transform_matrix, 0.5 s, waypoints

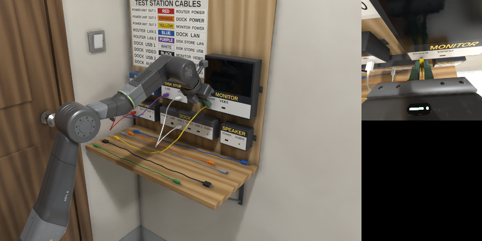R 745 -141 1040, 70 1 -72, 1 -100 0, 11. Base. Camera -201 -777 1426, 72 58 -37, 63 -78 0
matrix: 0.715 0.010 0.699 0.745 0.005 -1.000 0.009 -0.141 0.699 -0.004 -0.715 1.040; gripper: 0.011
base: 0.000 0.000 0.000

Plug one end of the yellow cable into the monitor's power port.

matrix: 0.718 0.010 0.696 0.752 0.005 -1.000 0.009 -0.141 0.696 -0.002 -0.718 1.039; gripper: 0.000
